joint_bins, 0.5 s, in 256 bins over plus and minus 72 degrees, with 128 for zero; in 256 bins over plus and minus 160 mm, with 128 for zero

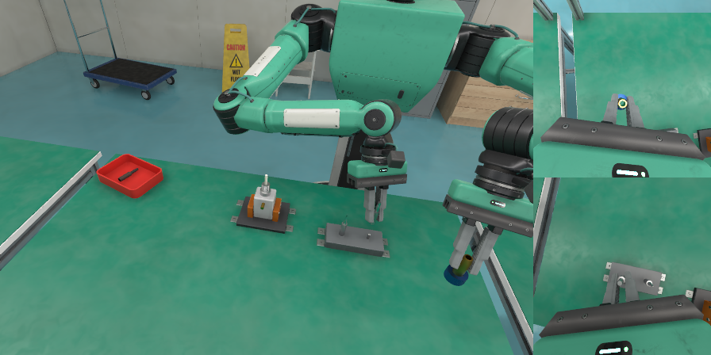R joints 69 16 -70 101 -126 90 46, 605 46 97, 36 20 -91, 50 -87 0, 11. L joints 91 36 -85 88 70 -76 -132, 746 175 175, 46 -6 -89, -11 -99 1, 16. Torso joints 560. Camera 1136 -44 580, -74 -22 -63, -32 95 4

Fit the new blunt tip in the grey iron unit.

137 140 140 139 139 144 139 0 128 128 128 128 128 128 128 23 128
